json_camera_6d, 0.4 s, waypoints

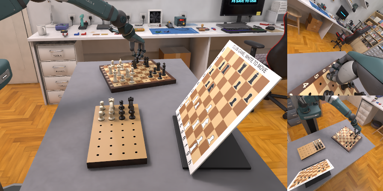R -34 -203 1192, 0 89 46, 78 -29 56, 5, tips 15 36 125, 24 56 126, 6 56 125. Camera 1274, 0 -89 -46
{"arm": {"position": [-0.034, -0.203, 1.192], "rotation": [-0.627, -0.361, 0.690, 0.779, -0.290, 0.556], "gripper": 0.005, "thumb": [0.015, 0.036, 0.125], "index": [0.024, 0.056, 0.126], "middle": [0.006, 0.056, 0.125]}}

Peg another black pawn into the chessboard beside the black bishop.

{"arm": {"position": [-0.034, -0.199, 1.194], "rotation": [-0.628, -0.361, 0.690, 0.778, -0.289, 0.557], "gripper": 0.000, "thumb": [0.015, 0.047, 0.121], "index": [0.023, 0.050, 0.124], "middle": [0.006, 0.052, 0.123]}}
